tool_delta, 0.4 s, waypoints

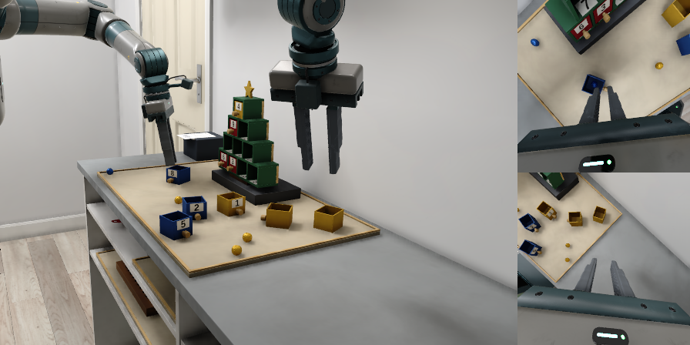R 107 188 763, 16 93 34, 91 0 -42, 34. L -228 318 1265, 17 98 1, 2 1 -100, 19. Base. Camera 395, 1 26 96, 100 -3 0

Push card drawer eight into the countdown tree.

R500500500 L481531501526528415509 B500500500
